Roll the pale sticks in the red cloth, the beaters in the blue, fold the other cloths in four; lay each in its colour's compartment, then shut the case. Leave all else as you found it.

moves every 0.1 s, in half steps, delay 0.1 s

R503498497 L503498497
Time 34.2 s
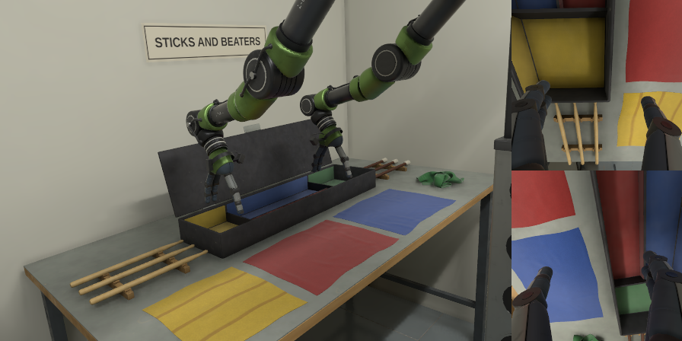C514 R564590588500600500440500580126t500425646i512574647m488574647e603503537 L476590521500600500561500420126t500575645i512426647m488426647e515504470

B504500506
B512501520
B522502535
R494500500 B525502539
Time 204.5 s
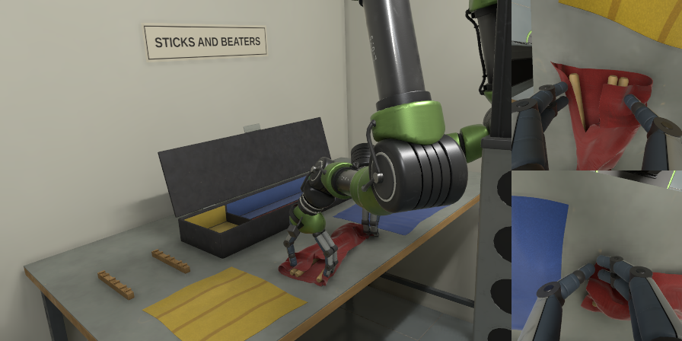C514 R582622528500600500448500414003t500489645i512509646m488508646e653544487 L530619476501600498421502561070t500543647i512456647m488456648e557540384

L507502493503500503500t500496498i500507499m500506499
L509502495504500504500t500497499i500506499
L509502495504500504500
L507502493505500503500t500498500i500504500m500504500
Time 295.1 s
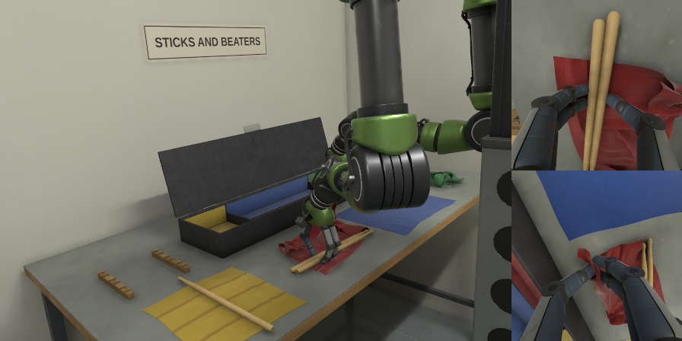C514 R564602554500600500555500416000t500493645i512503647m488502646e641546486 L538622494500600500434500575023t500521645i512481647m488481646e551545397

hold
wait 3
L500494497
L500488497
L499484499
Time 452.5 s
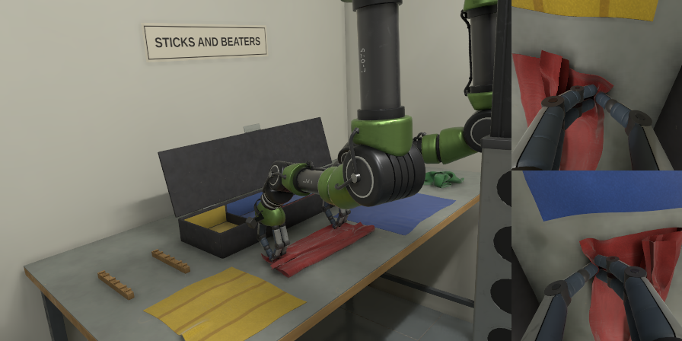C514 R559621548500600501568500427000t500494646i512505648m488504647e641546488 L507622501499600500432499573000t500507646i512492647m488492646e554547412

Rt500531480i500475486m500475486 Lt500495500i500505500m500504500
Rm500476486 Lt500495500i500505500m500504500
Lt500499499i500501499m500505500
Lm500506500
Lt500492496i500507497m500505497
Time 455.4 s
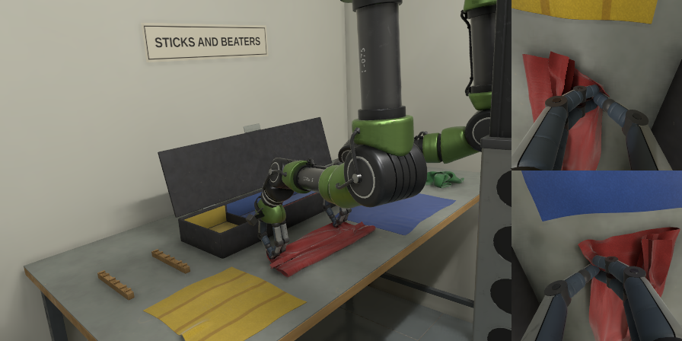C514 R559620547501600500568500427000t500496646i512503647m488503647e641546487 L507620501500600500432500573000t500504646i512495647m488495647e554547411

hold
hold
hold
hold
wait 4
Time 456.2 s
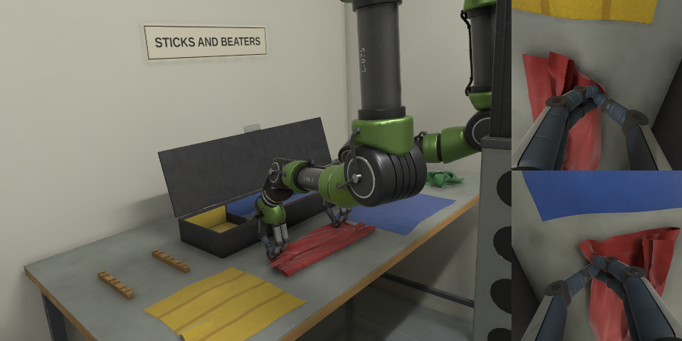C514 R559620547501600500568500427000t500496646i512503647m488503647e641546487 L507620501500600500432500573000t500504646i512495647m488495647e554547411

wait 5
R503494497 L503496497
R504490496 L503492495
R507484493 L506486492
R509480492 L508482491
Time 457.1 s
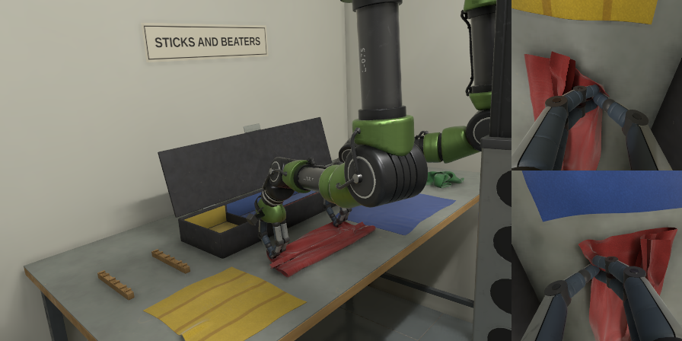C514 R560619547501600500568500427000t500496646i512503647m488503647e642546487 L508619500499600500432500573000t500504646i512495647m488495647e555546410

R509476489 L509480492
R509476489 L509478492
R509476489 L509480489
R509476489 L511480488
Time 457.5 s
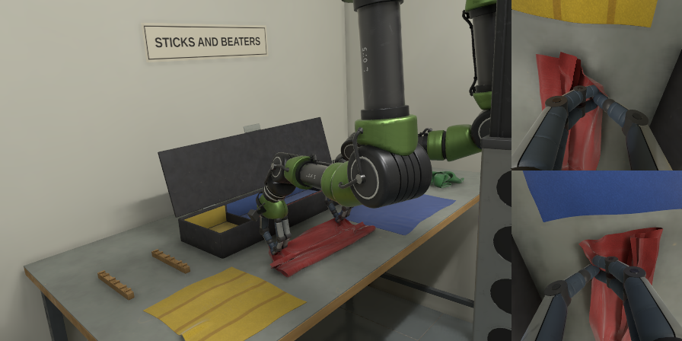C514 R561615545501600500568500427000t500496646i512503647m488503647e644546486 L509615499499600500432499573000t500504646i512495647m488495647e556546408

R511476488 L512480487
R514478485 L512480487
R514480485 L512482487
R515482484 L512484487
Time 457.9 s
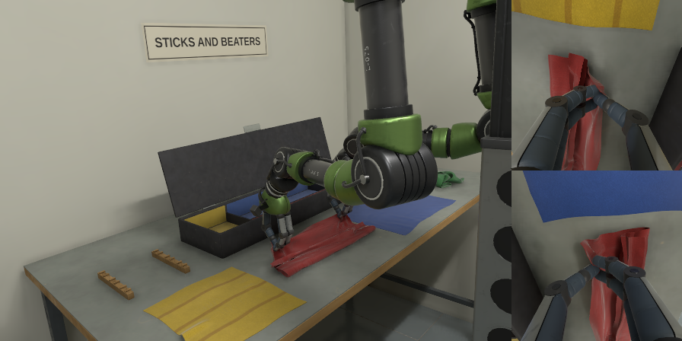C514 R563611543500600500568500427000t500496646i512503647m488503647e647545484 L511612497499600500432500573000t500504646i512495647m488495647e557546405

R515482484 L512484487
R515484484 L512484487
R515484484 L514486485
R517486483 L515488484
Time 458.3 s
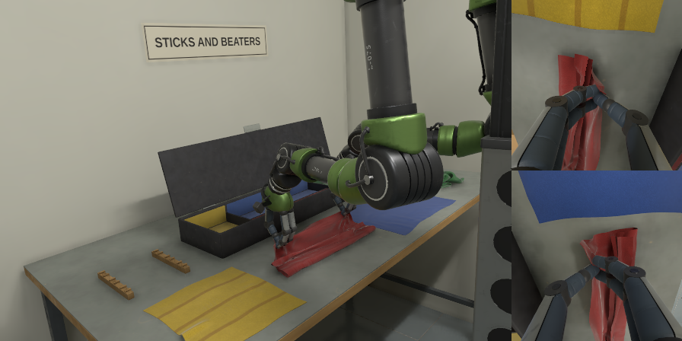C514 R565608541500600500568500427000t500496646i512503647m488503647e650544482 L513610495499600500432500573000t500504646i512495647m488495647e557545402

R518488481 L517488483
R520490480 L517490483
R518490481 L517490483
R518492481 L515492481
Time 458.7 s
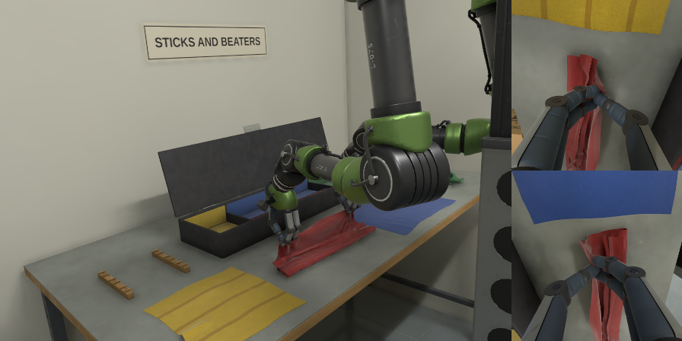C514 R568606538500600500568500427000t500496646i512503647m488503647e653543481 L515608492499600500432499573000t500504646i512495647m488495647e558545400

R517494483 L514492485
R512496487 L511496488
L507498493
hold
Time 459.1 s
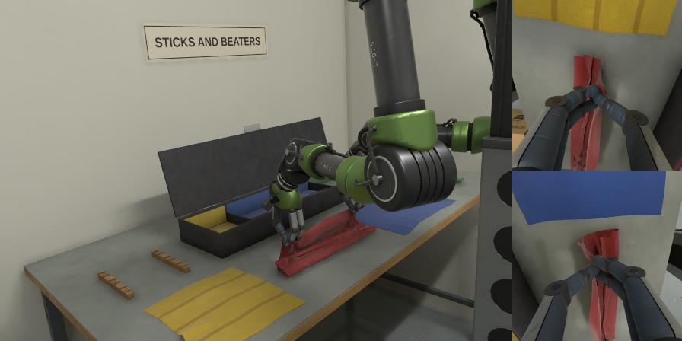C514 R571606535500600500568500427000t500496646i512503647m488503647e657542479 L518607490499600500432500573000t500504646i512495647m488495647e559544396

R501498499
hold
hold
hold
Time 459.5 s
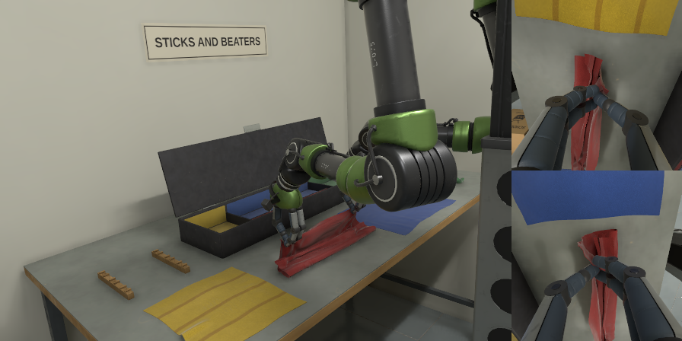C514 R571605535501600500568500427000t500496646i512503647m488503647e657542479 L518607490500600500432500573000t500504646i512495647m488495647e559544396

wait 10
R503500495501500501500 L503500495501500501500
R508500491504500504500 L506500492503500503500
R514502485505500506500 L509502486505500506500
R518502481508500509500 L514502482508500506500
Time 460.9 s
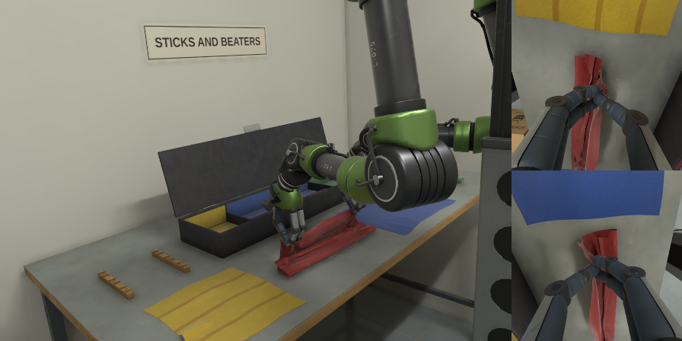C514 R571606534499600501568502427000t500496646i512503647m488503647e659541479 L518607489499600501432498573000t500504645i512495647m488495647e559543394

R521504479511500509500 L517504480509500508500
R521504479511500509500 L518504481509500508500
R520508480511500509500 L515506481511500509500
R519510483511500509500 L514508482511500509500
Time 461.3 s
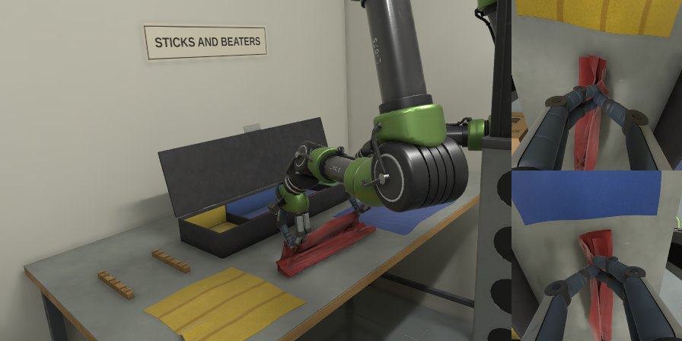C514 R574606532495600506568508427000t500496646i512503647m488503647e665539477 L520608487495600505432492573000t500504645i512495647m488495647e560542389

R518512481511500509500 L514510482511500509500
R518514484508500509500 L514512482508500509500
R517516483508500509500 L514512482508500509500
R516518485509500508500 L515514484509500508500
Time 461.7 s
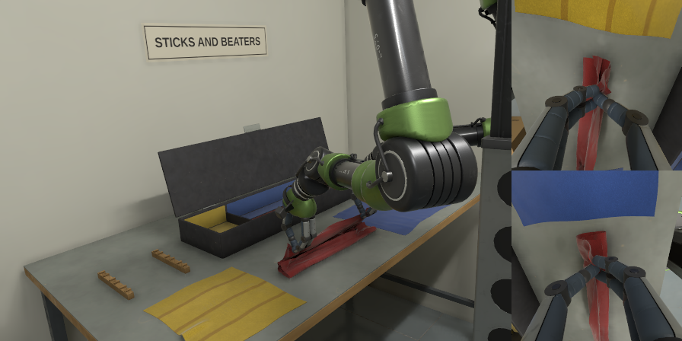C514 R577608528489599513567517428000t500496646i512503647m488503647e674535477 L523609484489599512433484572000t500504645i512495647m488495647e558539381

R518520484509500508500 L512514484511500509500
R515520487511498509500 L514514485511500509500
R515522487509500508500 L512516484509500510500
R511524488509500508500 L512516487509500508500
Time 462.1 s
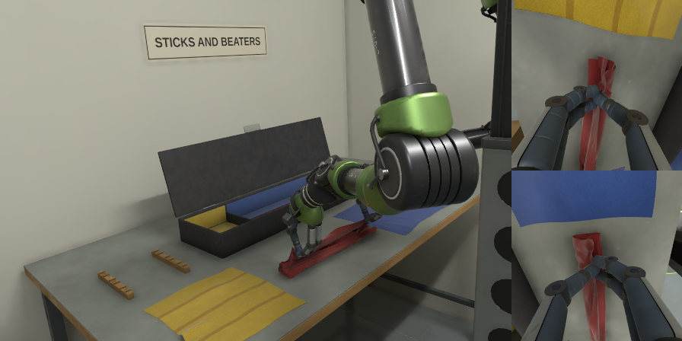C514 R580612526484597518566524429000t500496646i512503647m488503647e679533480 L525612481483597518434476571000t500504645i512495647m488495647e555537377

R509524489508500509500 L511518485509500508500
R510524491508500509500 L511516488509500508500
R509520492508500509500 L509514489508500509500
R506516495 L506510492507500507500
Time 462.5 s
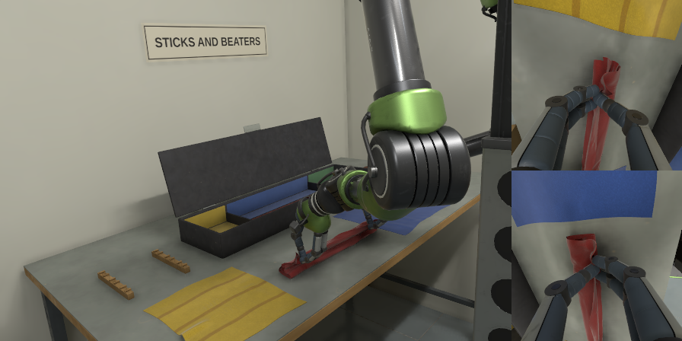C514 R581616524479595523565531431000t500496645i512503647m488503647e682532485 L527615479479595523435469569000t500503645i512495647m488495647e551536374

R503508497504500504500 L503506495
R501504499
hold
hold
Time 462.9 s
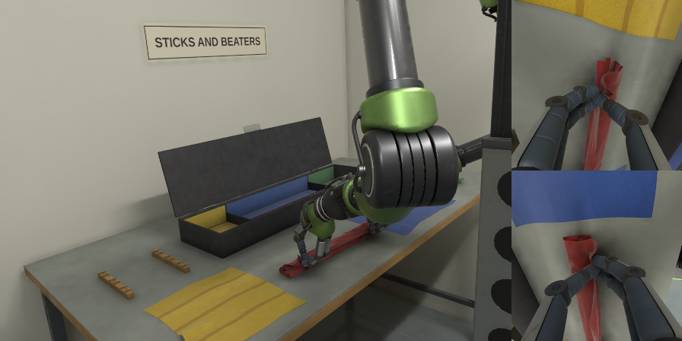C514 R582617524476594525564534431000t500496645i512503647m488503647e682532487 L527616479476594525436465569000t500503645i512495647m488495647e549535373

hold
hold
L500500500
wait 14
R501500499500500497500 L501500499499500499500
R503502497497500497500 L502502496497500497500
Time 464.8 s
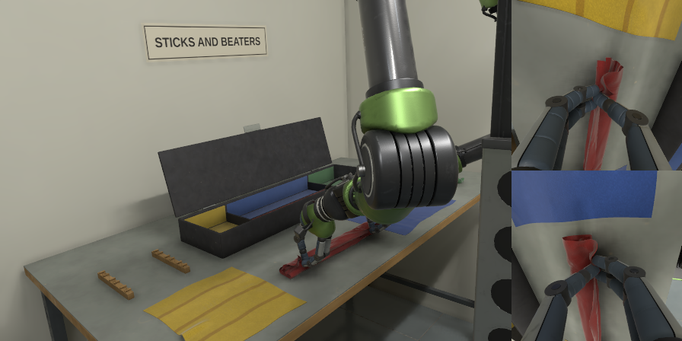C514 R582617524477594525564534431000t500496645i512503647m488503647e682532487 L528616478476594525436466569000t500503645i512495647m488495647e549535373

R504502496495500494500 L505504493495500494500
R507504493492500494500 L506506492493500493500
R507504493492500491500 L508506491491500492500
R507506493492500491500 L506508492489500491500
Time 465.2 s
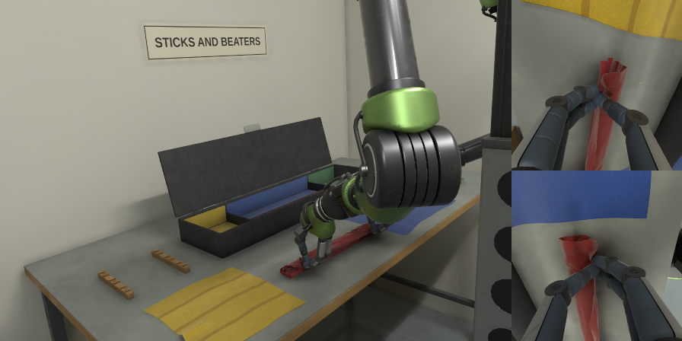C514 R583618523479595522565530430000t500496645i512503647m488503647e682532486 L529617477479595522435470570000t500503645i512495647m488495647e550535373

R506508495489500488500 L505508493488500489500
R506508495488500489500 L506508495488500489500
R504506496488500489500 L504506496489500491500
R504504496491500492500 L504506496492500491500
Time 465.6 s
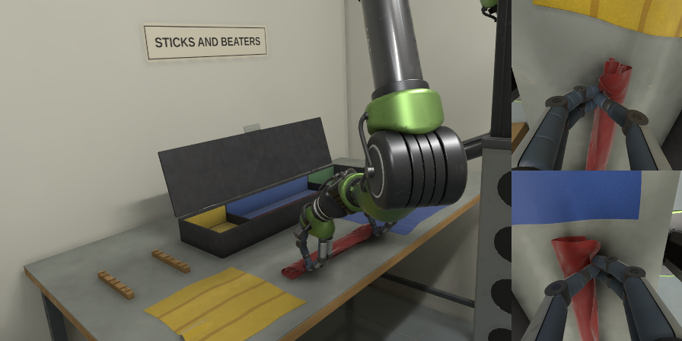C514 R584619522485598516567522429000t500496646i512503647m488503647e680533484 L530618476485598516433478571000t500503645i512495647m488495647e552536375

hold
R501502499
hold
hold
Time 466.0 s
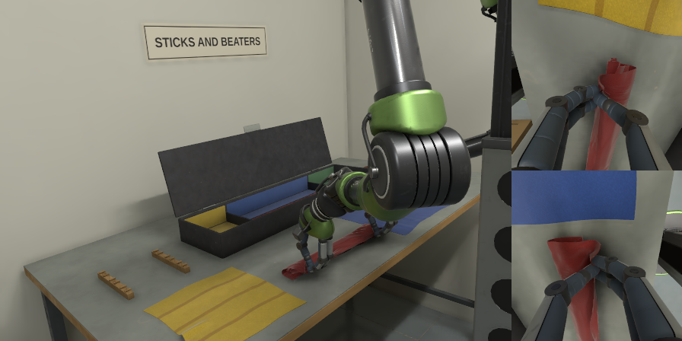C514 R584620521488598513567518428000t500496646i512503647m488503647e679533482 L530619476488598513433482572000t500503645i512495647m488495647e553536375

hold
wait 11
R500500500499500499500m500477487 Lt500472481
R501500499497500497500t500521487i500484491m500484491 L500500497497500500500t500479487i500517491m500516491
R501500499496500496500t500504496i500499497m500498497 L500500497496500498500t500496496i500503497m500503497
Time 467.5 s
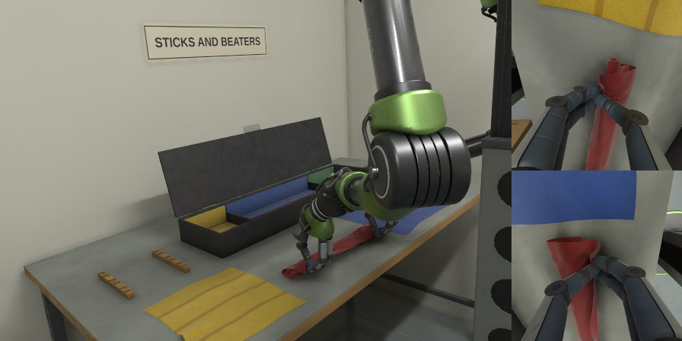C514 R584620521489599512567517428000t500496646i512503647m488503647e679533482 L530619476488598513433483572000t500504645i512495647m488495647e553536375

R503500497496500496500t500490500i500510500m500510500 L501500499496500496500t500510500i500492500m500492500
R503500497496500496500t500488500i500512500m500512500 L501500499495500494500t500513500i500490500m500490500
R503498497496500496500t500487501i500513501m500513501 L503498497495500494500t500514501i500489500m500489501
R501498499493500495500t500493500i500507500m500507500 L503498497493500495500t500507501i500494501m500494501
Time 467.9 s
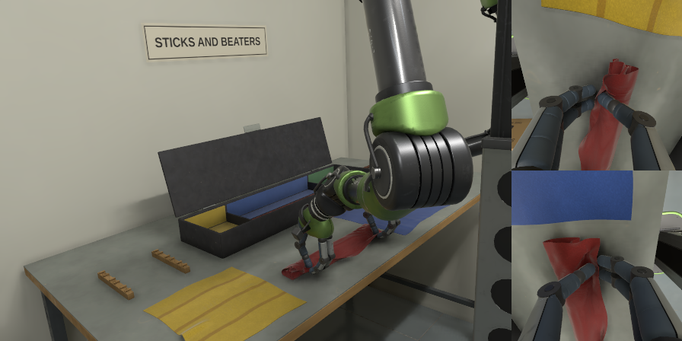C514 R585620521491599510568514428007t500487645i512511646m488512646e678534481 L530619475490599510433486573008t500513645i512488646m488488646e554537376

R501498499493500495500t500498500i500502500m500502500 L503500497495500494500t500502500i500498500m500499500
R501500499t500501500 L501500499496500496500t500499500m500501500
R500500497497500497500 L500500497497500497500i500501500
R501500499
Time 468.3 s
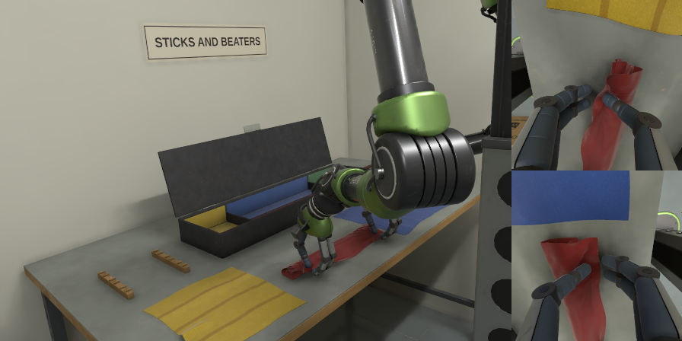C514 R585620520494600507568510427015t500483645i512516646m488516646e677534480 L531619475493600507432490573015t500517645i512484646m488485647e555537377

L501500499
hold
hold
hold
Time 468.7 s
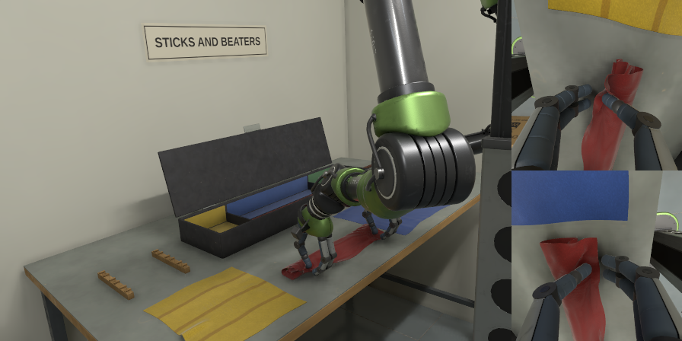C514 R585620520494600507568509427015t500484645i512515646m488516646e677534480 L531619475494600507432491573014t500516645i512485647m488485647e555537377

hold
R501500499499500499500 L500500497499500499500
L500500494
R503498497497500497500 L501500489497500497500
R502494496496500496500 L502502485497500497500
R502490496495500494500 L503502482497500497500
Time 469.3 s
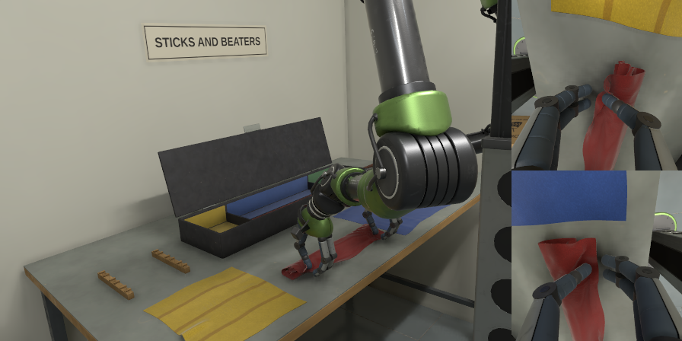C514 R586619520496600506568507427015t500484645i512515646m488516646e677534480 L531619473495600505432493573014t500516645i512485647m488485647e556537376

R502486496493500495500 L503502482497500497500
R500482497495500497500 L501502483496500498500
R497478497495500497500 L501502483495500497500
R495478497496500496500 L501502480
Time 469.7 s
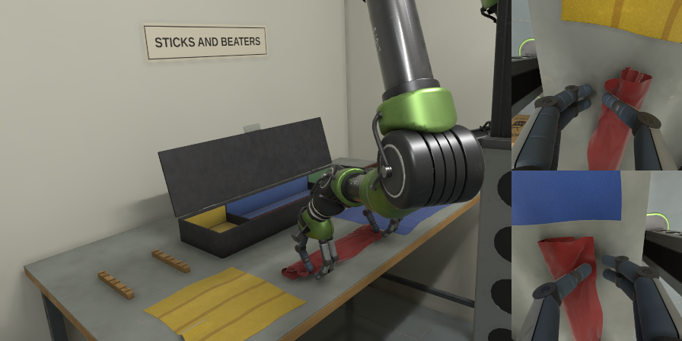C514 R586617519498600502568503427015t500484645i512515646m488516646e676534479 L532619470496600503432495573014t500516645i512485647m488485647e557536375

R489476496496500496500 L501502480496500496500
R479478497 L501504480
R468478497 L503502482496500496500
R462480496 L502492485
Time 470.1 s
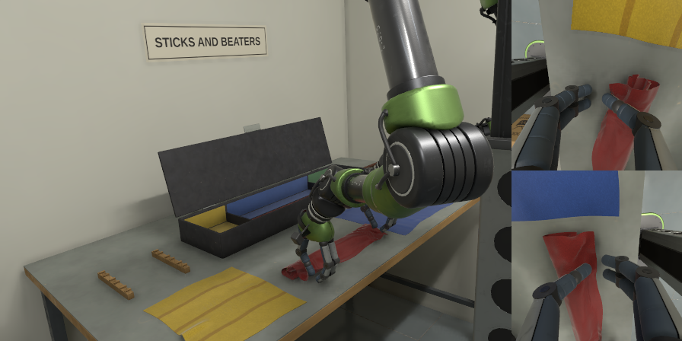C514 R584613519500600501568500427015t500484645i512515646m488516646e675535480 L532620467498600502432498573014t500516645i512485647m488485647e559535374

R462482496 L502482490497500497500
R462484496 L500470503
R462484496 L499464517
R462486496 L496462535
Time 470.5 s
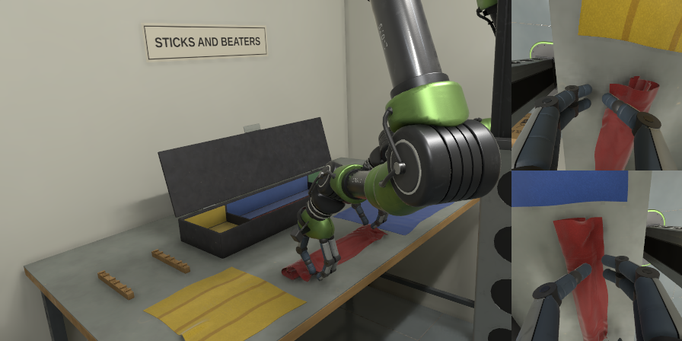C514 R577610518500600500568500427015t500484645i512515646m488516646e671537483 L532617466500600500432500573014t500516645i512485647m488485647e560534372

R465490496 L494464548
R466494498 L491466556
R469498501 L489470557
R469500501 L487480557
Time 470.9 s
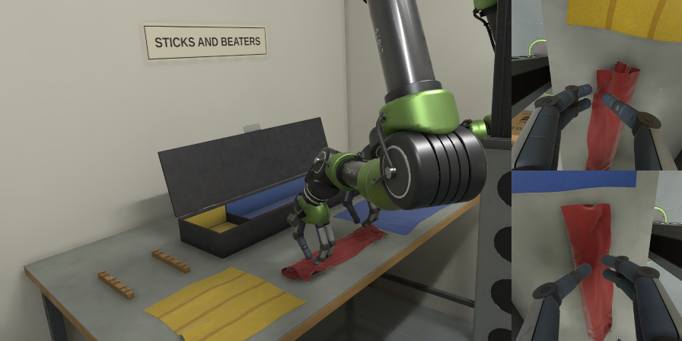C514 R570609517500600500568500427015t500484645i512515646m488516646e665540487 L531610475500600500432500573014t500516645i512485647m488485647e558538379

R470502502 L484490551
R474502501 L485498543
R480500502 L488500532
R489500499 L493500519
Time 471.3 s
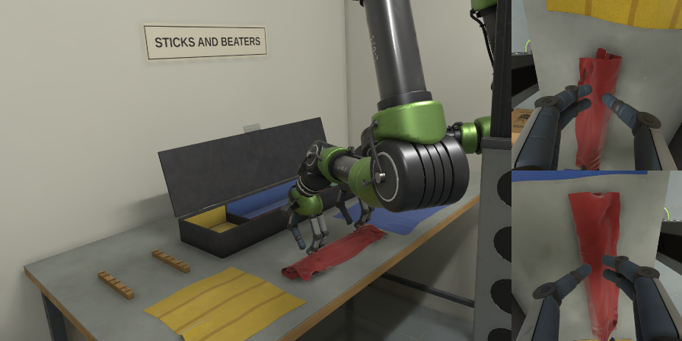C514 R566609518500600500568500427015t500484645i512515646m488516646e662542488 L528609483500600500432500573014t500516645i512485647m488485647e558541385

hold
hold
hold
Rt500495500i500505500m500505500 L500500500t500504500i500495500m500495500
R500502500t500487500i500513500m500513500 L500502500t500513500i500487500m500487500
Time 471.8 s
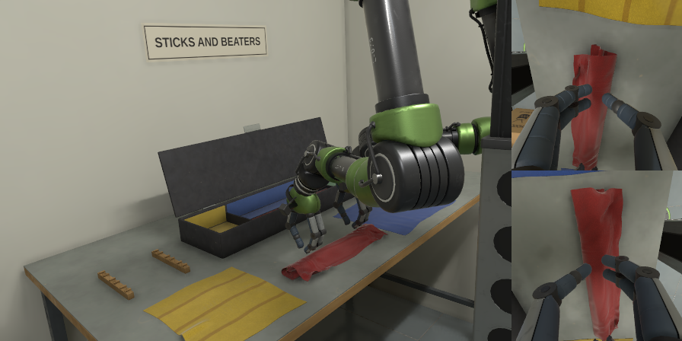C514 R565609518500600500568500427015t500484645i512515646m488516646e661542488 L528609484500600500432500573014t500516645i512485647m488485647e557541388

R500504500t500479500i500521500m500521500 L499504501t500521500i500479500m500479500
R500506500t500482500i500518500m500518500 L499506501
R500506500i500512500m500512500 L499506501
R500508500t500495500 L499508501
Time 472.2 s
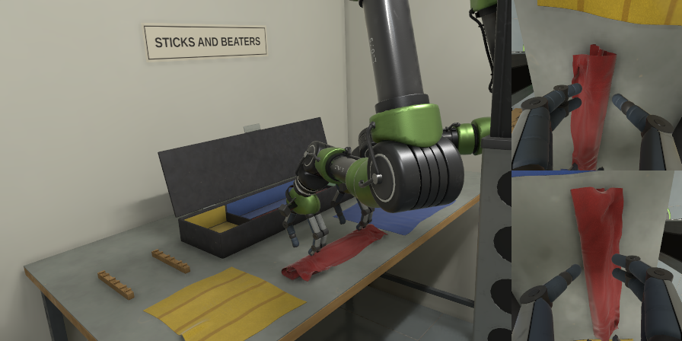C514 R565610518500600500568500427053t500464645i512534647m488535647e660542488 L527610485500600500432500573052t500536645i512466647m488466647e557542388

R500508503 L499508501
R500508503 L498508504
R501506501 L498506504
R500506500 L498506504
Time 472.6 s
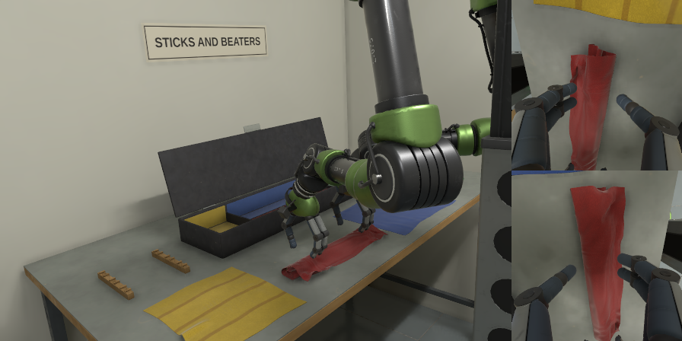C514 R564611518500600500568500427059t500461645i512538647m488538647e660542488 L527611485500600500432500573057t500538645i512463647m488464647e557542389

R500510500 L499508501
R500514500 L499510501
R500518500 L499514501
R500518500 L500518500
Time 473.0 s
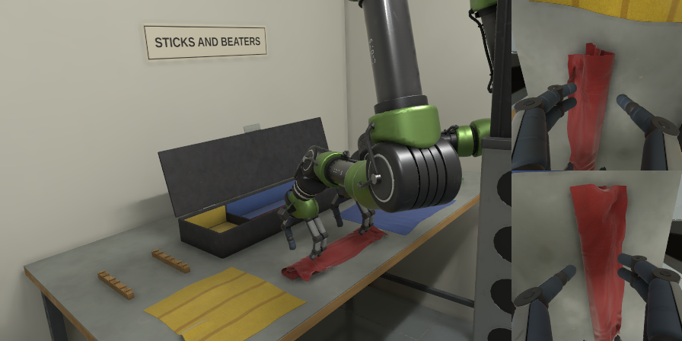C514 R564613519500600500568500427059t500461645i512538646m488538647e659543488 L527613486500600500432500573057t500538645i512463647m488464647e557542390

R500520500 L500522500
R501522499 L500524500
R501522499 L500524500
R501522499 L501524499
